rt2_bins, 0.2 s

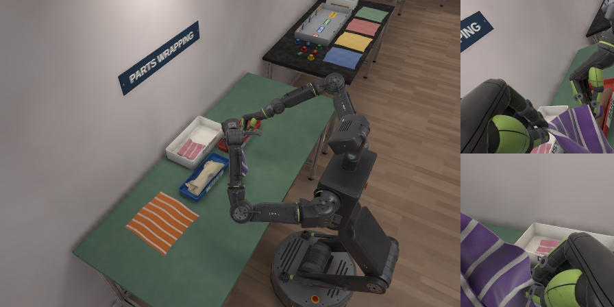R 567 -73 228, 4 67 -75, 98 11 16, 0, tips 15 41 125, 23 51 126, 4 48 126, -13 47 122, -28 49 110. L 538 66 355, 21 -33 -92, -60 70 -39, 0, tips 16 -44 125, 20 -57 127, 4 -43 123, -13 -47 122, -28 -49 110. Base. Camera -46 1022 1407, 37 -58 -73, -85 -53 -1

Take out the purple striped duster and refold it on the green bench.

0 127 122 135 114 126 125 255 128 128 128 128 128 128 128 128 128 128 128 128 128 128 128 128 132 122 129 126 112 255 128 128 128 128 128 128 128 128 128 128 128 128 128 128 128 128 128 128
